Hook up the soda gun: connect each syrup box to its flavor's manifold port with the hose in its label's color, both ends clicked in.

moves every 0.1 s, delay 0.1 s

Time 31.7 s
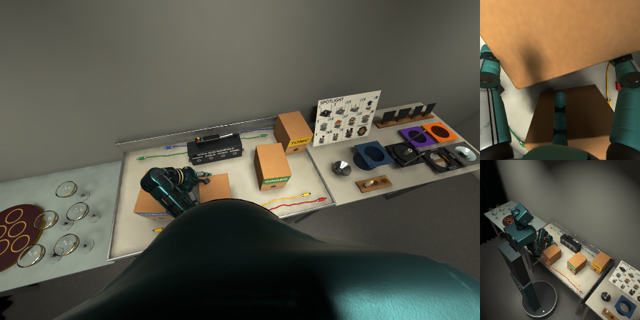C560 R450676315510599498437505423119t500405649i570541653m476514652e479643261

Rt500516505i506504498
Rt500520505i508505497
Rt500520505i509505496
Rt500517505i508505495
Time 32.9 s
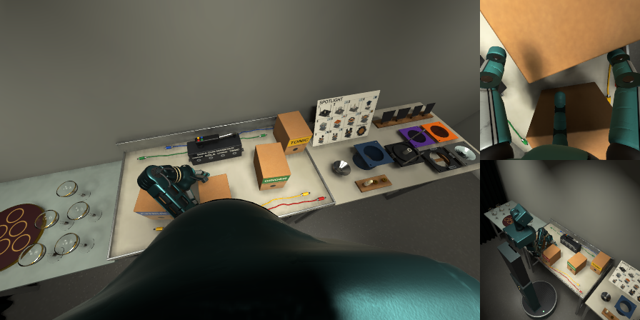C559 R448672318510600500435506424115t500411652i570540655m476514652e476642264

R499472501513500508500t500504501
R501475498516500510500t500506501
R502476497516500510500t500503501
R502478498514500508500
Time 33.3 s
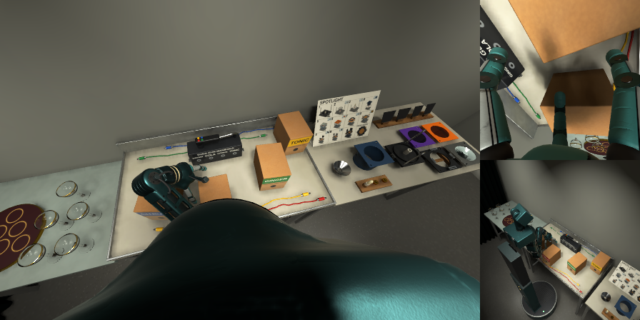C559 R447660318498598519434513426112t500414652i569540655m476514652e478643261

R501482499512500507500
R500487500509500505500
R499492500505500503500t500499500
hold
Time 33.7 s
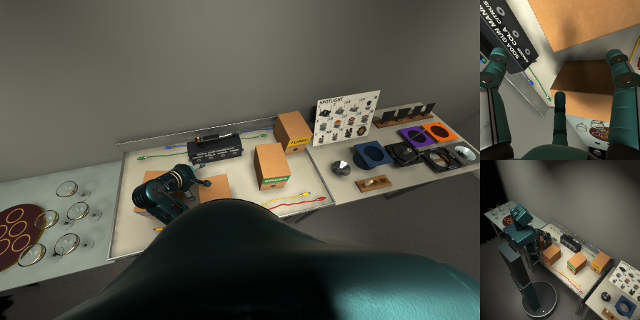C559 R447653318489593535433519428112t500415653i569540655m476514652e483645256

R500499500501500500500
hold
hold
Rt500507500i496498500
Rt500515503i489494502
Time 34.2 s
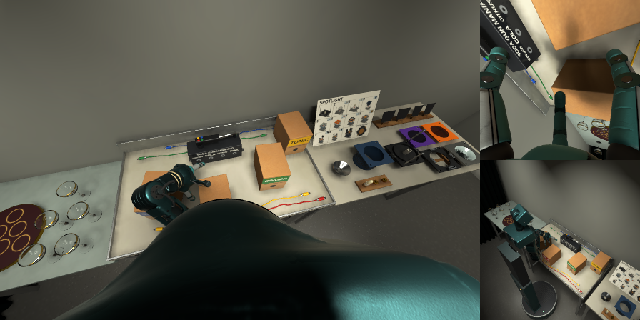C559 R447652318488592536433520429112t500414653i569540655m476514652e483645255

Rt500538507i476486505
Rt500539504i476486503
Rt500543497i477486501
Rt500543489i484491499
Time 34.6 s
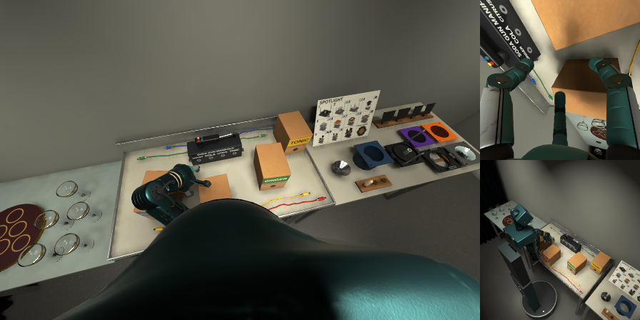C559 R447652318488592536433519429068t500454659i545526659m476514652e483645255

Rt500540483i488493497
Rt500536478i491495497
Rt500530476i492496496
Rt500523478i493496496
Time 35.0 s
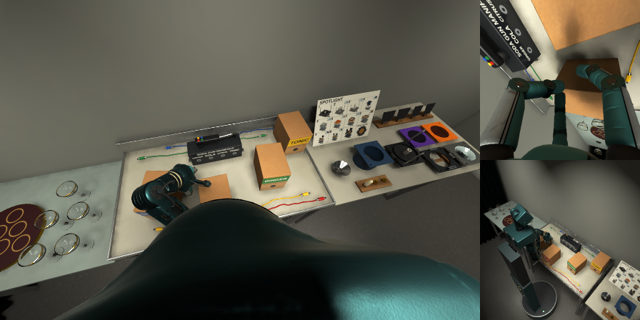C559 R447652318488592536433519429027t500504638i530517656m476514652e483645255

Rt500519481
Rt500513481i497498498
R500500500500500501500t500508486
R498500497502501502500
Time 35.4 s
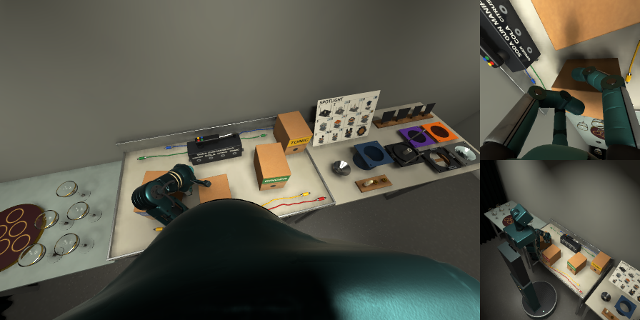C559 R447652318488592536433519429039t500527612i524514653m476514652e483645255

R494500494504501503500
R489501489505502506500
R485502484505504510500
R482504481505506514500
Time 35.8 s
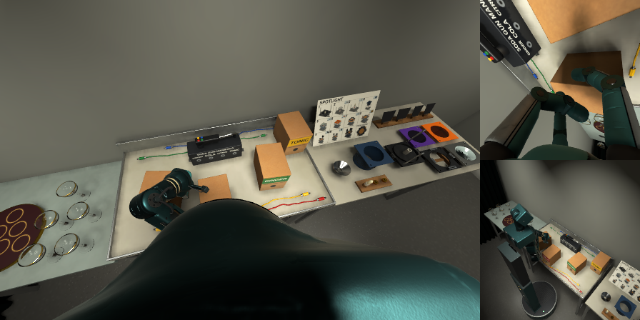C559 R442652314481588543428517433040t500530607i524514653m476514652e486645252

R481505480504506516500
R481504480503505517500
R481504480503504518500
R482504481502503519500
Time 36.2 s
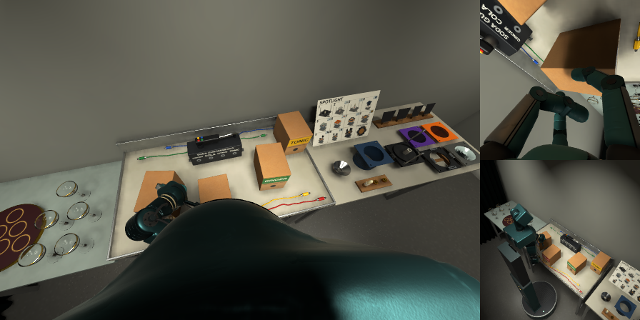C559 R434654306466580550421505439040t500530607i524514653m476514652e490646248

R482504482501502519500
R480504481498501518500
R479505480494500518500
R478506479491500517500
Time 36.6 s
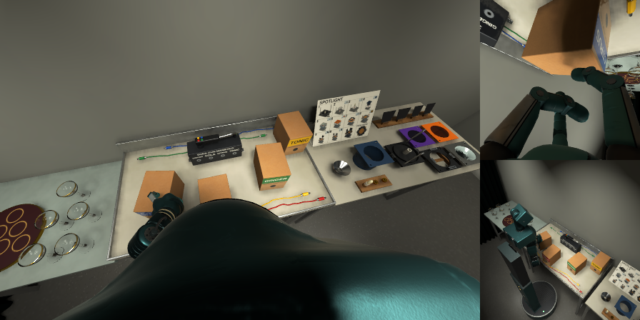C559 R425655298447568551421482441040t500530607i524514653m476514652e497646245

R477508479489500516500
R477510479488499514500
R477512479487499513500
R478515479486499513500
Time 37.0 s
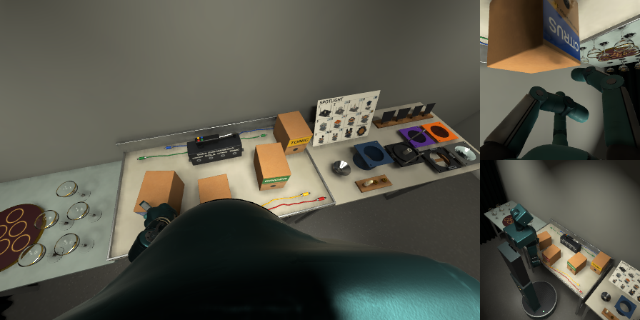C559 R413660287431561539429452448040t500529607i524514653m476514652e499646245

R478517479485499513500
R478521479485500511500
R478523480484501509500
R480523482483501504500
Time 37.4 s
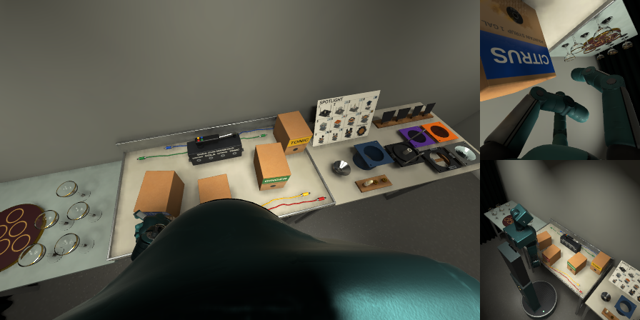C559 R403669278421555526439431462040t500530607i524514653m476514652e499646245

R482523484482501498500
R483523485483503495500
R484525487483504493500
R485527487484505491500
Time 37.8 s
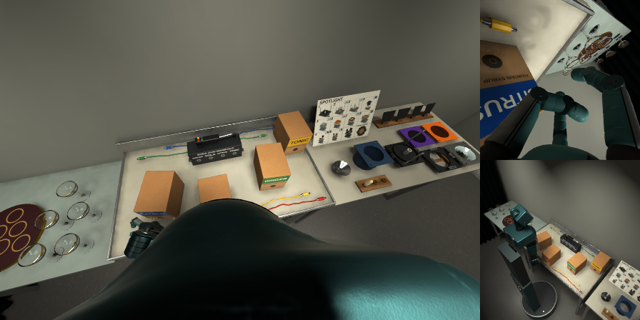C559 R397678271424563516435426480040t500529607i524514653m476514652e493646246

R486527488485506490500
R487525488487506491500
R489523491490506492500
R493517493493504494500
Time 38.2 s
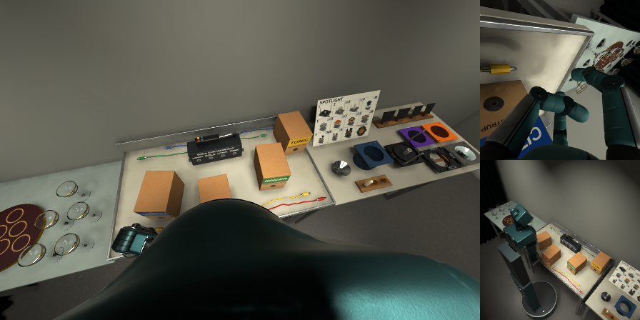C559 R391690266434575508425434502040t500530607i524514653m476514652e481645249

R496510496496503496500
R498505498
hold
hold
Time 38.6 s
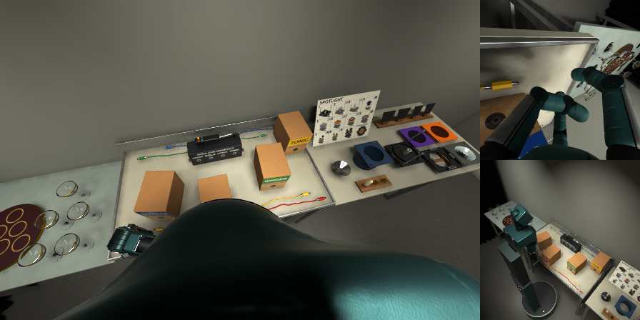C559 R389694264438578507422438508040t500529607i524514653m476514652e476644249

hold
B498500496
B490500484
B479501468
R502499499 B468501452
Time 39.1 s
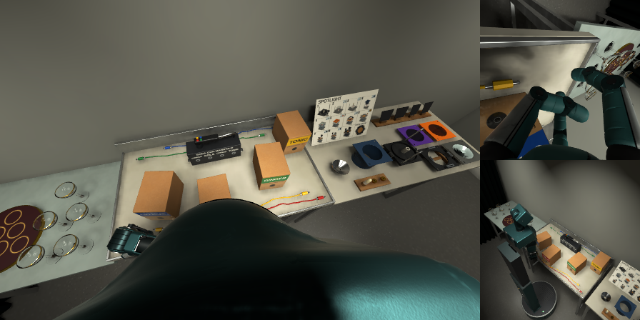C560 R389694264438578506422438508040t500530607i524514653m476514652e476644248

B461502442
B457503434
B455503432
B456503435
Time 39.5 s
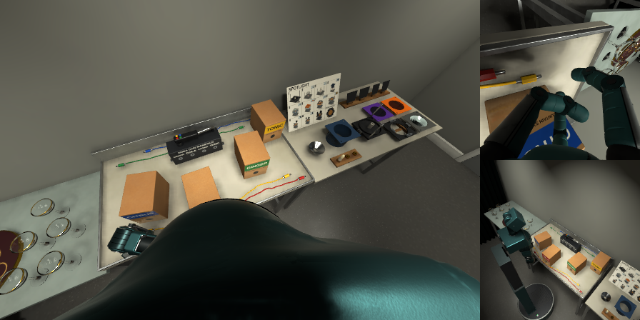C559 R389694265438578507422438508040t500530607i524514653m476514652e475644250

B461502442
B468502453
B478501467
B489500483
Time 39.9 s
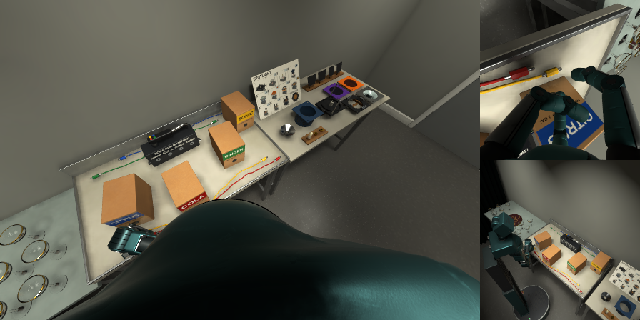C559 R389694265438578507422438508040t500529607i524514653m476514652e476644250

R499501502
R498501502
hold
hold
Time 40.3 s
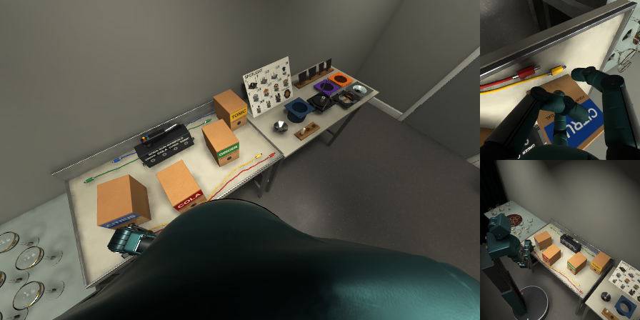C559 R389694264438578507422438508040t500530607i524514653m476514652e476644249

hold
hold
hold
hold
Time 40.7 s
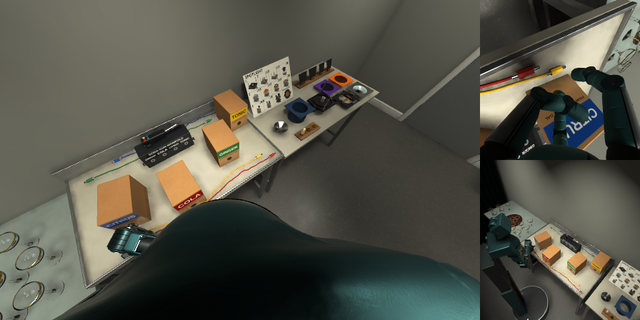C559 R389694265438578507422438508040t500529607i524514653m476514652e475644250

hold
R499501501
R496503502500501499500
R492507506500503497500
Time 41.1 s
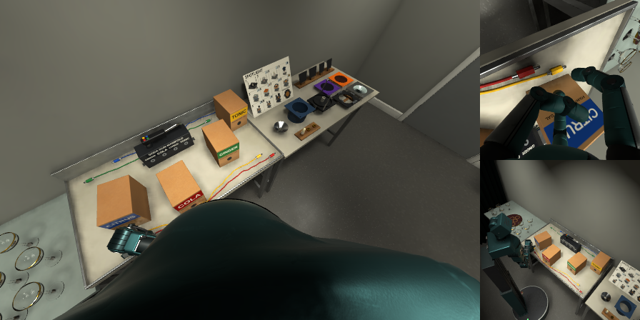C559 R389694264438578507422438508040t500530607i524514653m476514652e476644249

R485513512499506494500
R480519515498507492500
R483524512499506493500
R490526507499505495500
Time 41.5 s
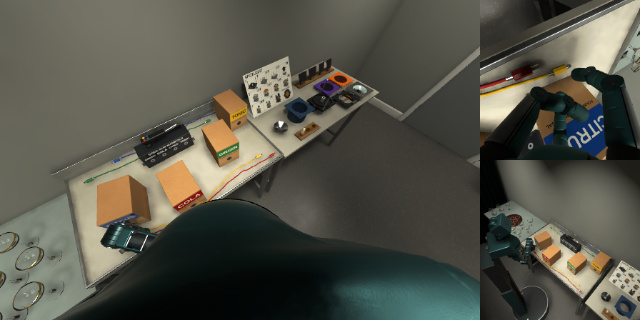C559 R383700269445583510418444515040t500530607i524514653m476514652e465640252

R497524502
R500519500500500499500
R501511499500496499500
R501503499500492500500
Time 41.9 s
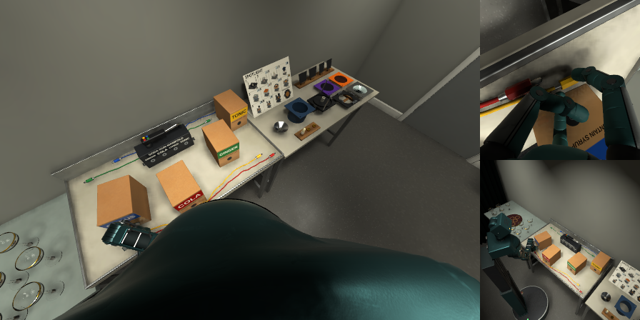C559 R381710271450586511416448519040t500530607i524514653m476514652e458636254

R501501500500490500500
R501501500500490500500
R500500499500490500500
R501500499500490500500
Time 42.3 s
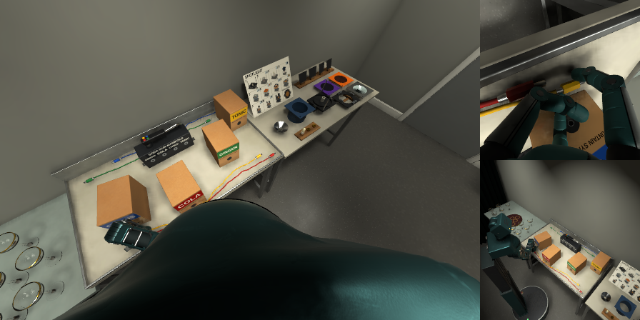C559 R381711271449586504415449507040t500530607i524514653m476514652e458636255

R500500499500490500500
R500500499500490500500
R500500499500490500500
R501500499500490500500
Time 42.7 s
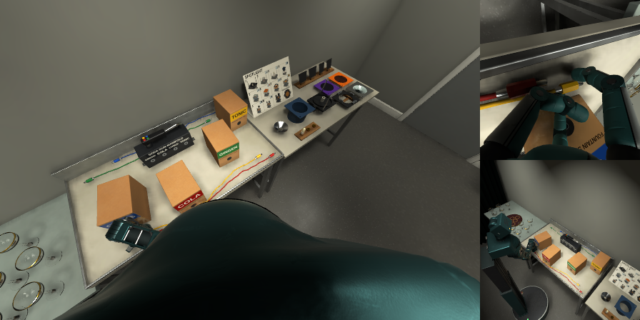C559 R381711270449586496414449494040t500529607i524514653m476514652e458636255

R501500499500490500500
R501500499500490500500m501500500
R500500499500490500500
R500500499500490500500
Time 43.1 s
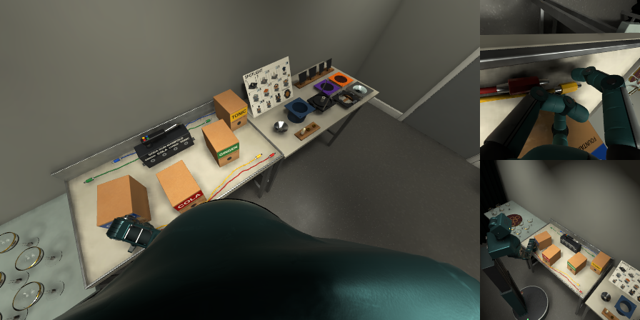C559 R382711269450586488416448481040t500530607i524514653m476514652e457636256

R500500499500490500500
R501500499500491500500
R501500499500493500500
R500500499500495500500
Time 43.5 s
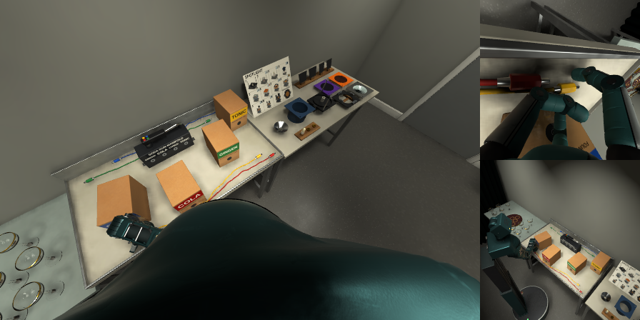C559 R382711269452586481420448469040t500529607i524514653m477513652e457635257

R500500499500497500500m499500500
hold
hold
hold
